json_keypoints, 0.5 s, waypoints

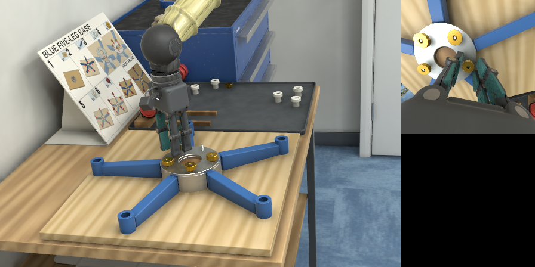R 778 -104 91, -1 0 -100, 70 -71 0, 31. Base. Camera 481 1058 657, 18 -89 -42, -98 -15 -10
{"arm": {"points": [779.0, -103.3, 210.9, 759.8, -85.5, 91.0, 795.9, -122.2, 90.8]}, "base": [0.0, 0.0, 0.000]}

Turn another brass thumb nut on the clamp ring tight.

{"arm": {"points": [779.1, -103.1, 210.5, 771.7, -95.8, 90.5, 784.4, -111.3, 90.4]}}
